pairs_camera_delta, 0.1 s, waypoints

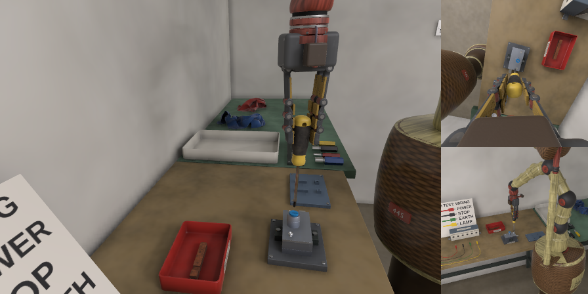R 157 -29 536, 4 93 37, -100 6 -5, 31. Camera 412, -4 -93 -36

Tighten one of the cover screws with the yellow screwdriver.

position x=+0 y=+2 z=+1 rotation rx=-1.4 ry=-25.2 rz=-10.3 grip=-30
